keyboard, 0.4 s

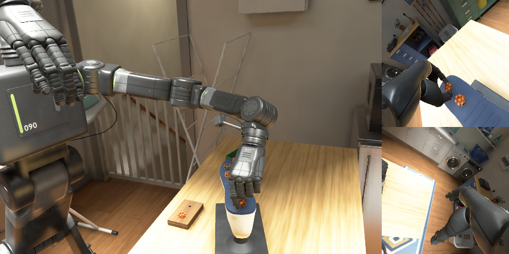R -231 121 525, 0 100 0, 78 0 -62, 96, tips 15 -12 123, 21 106 124, 4 106 125, -13 107 122, -28 104 102. L 94 463 694, 1 100 0, 46 0 89, 11, tips 14 -29 124, 16 -65 125, 7 -45 63, -10 -43 56, -22 -42 51. Base. Camera 1480, -2 35 94, 100 6 0

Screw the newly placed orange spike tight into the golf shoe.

R> w1 L> r1 w2 q34 z4 thumb 0 2 0 index -1 -3 1
